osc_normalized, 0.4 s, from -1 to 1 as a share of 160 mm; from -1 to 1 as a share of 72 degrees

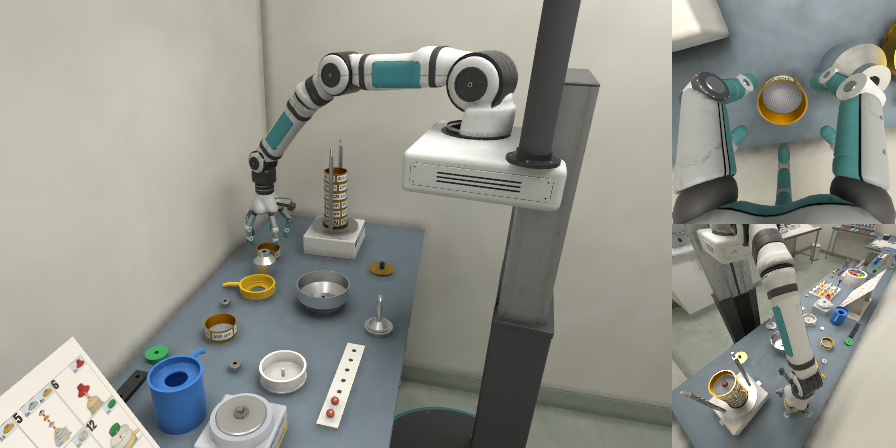R 692 -160 85, -1 0 -100, 84 54 0, 102, tips 0 -59 147, 56 -18 147, 35 48 146, -34 47 147, -56 -18 147. Base. Camera -40 1046 749, 34 -85 -41, -92 -38 1

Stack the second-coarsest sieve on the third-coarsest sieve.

[-0.005, -0.005, -0.007, 0.000, 0.000, 0.000, -0.29, 0.000, 0.000, 0.000, 0.000, 0.000, 0.000, 0.000, 0.000, 0.000, 0.000, 0.000, 0.000, 0.000, 0.000, 0.000, 0.000, 0.000, 0.000]
